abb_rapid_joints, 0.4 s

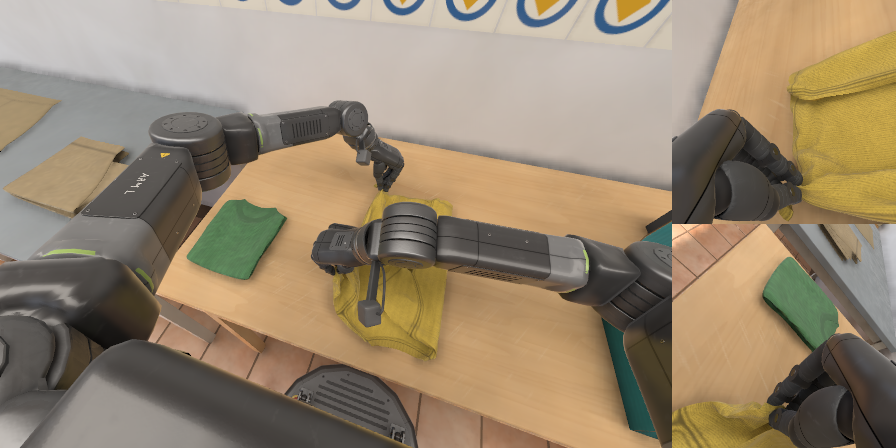R joints 73 17 -86 119 55 -63 12, 311 106 94, 17 0 -99, 3 100 0, 0, tips 13 41 124, 21 52 126, 1 50 126, -13 47 122, -27 49 109. L joints 83 24 -94 62 107 -48 -35, 602 68 58, -2 0 -100, -44 90 1, 0, tips 15 -40 126, 22 -51 126, 3 -48 125, -13 -47 122, -28 -49 109. Torso joints 285. Base. Head 18 51. Camera 88 25 566, 56 20 -80, 32 -95 -1
T_ROB_R: MoveAbsJ [72.5,16.7,-85.8,119.1,55.2,-63.2,12.1], vmax, fine, tool0;
T_ROB_R: g_MoveTo 0.0;
T_ROB_R: Set_thumb [13.2,40.7,124.4];
T_ROB_R: Set_index [20.8,52.4,126.1];
T_ROB_R: Set_middle [1.3,50.3,126.3];
T_ROB_R: Set_ring [-12.5,47.3,121.9];
T_ROB_R: Set_little [-27.2,48.5,109.0];
T_ROB_L: MoveAbsJ [83.3,23.9,-93.7,61.8,107.2,-47.9,-34.9], vmax, fine, tool0;
T_ROB_L: g_MoveTo 0.0;
T_ROB_L: Set_thumb [14.9,-39.9,125.6];
T_ROB_L: Set_index [22.4,-51.1,125.9];
T_ROB_L: Set_middle [2.6,-47.8,125.0];
T_ROB_L: Set_ring [-12.7,-46.7,121.8];
T_ROB_L: Set_little [-28.0,-48.8,109.5];
Set_torso [284.7];
Set_base [0.0,0.0,0.0];
Set_head [18.5,50.9];

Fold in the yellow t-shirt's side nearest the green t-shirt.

T_ROB_R: MoveAbsJ [69.8,11.4,-86.9,111.1,56.4,-60.4,10.4], vmax, fine, tool0;
T_ROB_R: Set_thumb [19.3,72.8,108.3];
T_ROB_R: Set_index [19.5,32.6,117.3];
T_ROB_R: Set_middle [4.6,39.5,120.5];
T_ROB_R: Set_ring [-12.5,47.2,121.8];
T_ROB_R: Set_little [-27.1,49.3,109.0];
T_ROB_L: MoveAbsJ [81.8,26.3,-93.6,63.9,105.8,-45.4,-35.8], vmax, fine, tool0;
T_ROB_L: Set_thumb [19.1,-75.2,108.1];
T_ROB_L: Set_index [18.4,-31.3,117.3];
T_ROB_L: Set_middle [4.6,-40.1,121.1];
T_ROB_L: Set_ring [-12.7,-47.4,121.7];
T_ROB_L: Set_little [-27.9,-49.3,109.5];
Set_base [-0.1,0.0,0.0];
